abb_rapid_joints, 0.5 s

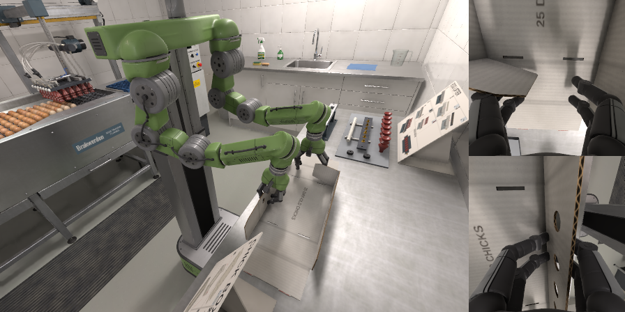R joints -17 -25 81 50 119 152 -47, 414 -81 24, -15 0 -99, -99 -3 15, 0, tips 18 -2 143, 18 11 144, -18 11 144, -18 -1 143. L joints -6 -21 84 43 48 -132 56, 494 156 37, 3 0 -100, -100 -3 -3, 79, tips 18 47 147, 18 -48 147, -18 -47 147, -18 47 147. Torso joints 734. Base. Camera 634 -604 623, -47 67 -57, 84 53 -8
T_ROB_R: MoveAbsJ [-17.2,-25.2,80.8,50.3,119.5,152.1,-46.7], vmax, fine, tool0;
T_ROB_R: g_MoveTo 0.0;
T_ROB_R: Set_thumb [18.4,-1.7,143.4];
T_ROB_R: Set_index [18.4,10.7,144.3];
T_ROB_R: Set_middle [-18.4,11.2,144.3];
T_ROB_R: Set_ring [-18.4,-1.2,143.1];
T_ROB_L: MoveAbsJ [-5.9,-20.5,83.5,43.0,48.0,-132.1,56.2], vmax, fine, tool0;
T_ROB_L: g_MoveTo 79.4;
T_ROB_L: Set_thumb [18.4,47.1,146.9];
T_ROB_L: Set_index [18.4,-48.3,146.6];
T_ROB_L: Set_middle [-18.4,-47.1,146.9];
T_ROB_L: Set_ring [-18.4,46.7,146.9];
Set_torso [734.0];
Set_base [0.0,0.0,0.0];

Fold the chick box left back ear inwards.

T_ROB_R: MoveAbsJ [-17.4,-25.3,80.3,49.5,121.3,149.7,-44.8], vmax, fine, tool0;
T_ROB_R: Set_thumb [17.9,16.2,131.8];
T_ROB_R: Set_index [18.4,-21.3,125.3];
T_ROB_R: Set_middle [-18.4,-20.9,125.5];
T_ROB_R: Set_ring [-18.4,26.6,123.4];
T_ROB_L: MoveAbsJ [-9.8,-18.8,82.6,42.1,48.9,-133.0,61.0], vmax, fine, tool0;
T_ROB_L: g_MoveTo 76.6;
T_ROB_L: Set_thumb [18.4,46.6,146.9];
T_ROB_L: Set_index [18.4,-45.8,146.6];
T_ROB_L: Set_middle [-18.4,-47.4,146.9];
T_ROB_L: Set_ring [-18.4,47.0,146.9];
Set_base [0.2,0.2,0.0];
